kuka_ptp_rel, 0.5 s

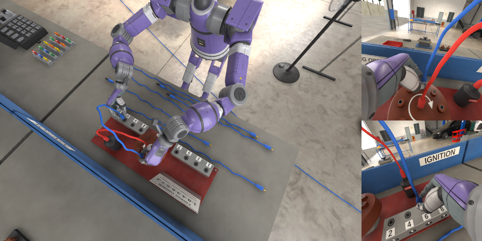R joints 78 42 -57 102 28 -62 106, 639 -126 109, 37 57 -74, 82 -58 -3, 3, tips 15 34 124, 18 59 126, 7 45 63, -10 43 55. L joints 93 26 -56 65 51 -48 67, 747 99 152, 25 -60 -76, -94 -35 -3, 2, tips 16 -35 124, 16 -60 125, 7 -45 63, -10 -43 56. Torso joints 438. Base. Camera 770 321 871, -32 -21 -92, -52 85 -1

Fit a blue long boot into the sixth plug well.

R: PTP_REL {A1 -0.84, A2 -0.30, A3 -0.17, A4 -0.67, A5 -0.79, A6 0.79, A7 0.08}
R: GRIP(0.0)
L: PTP_REL {A1 0.03, A2 -0.06, A3 0.01, A4 -0.18, A5 0.09, A6 0.06, A7 -0.13}
L: GRIP(0.0)
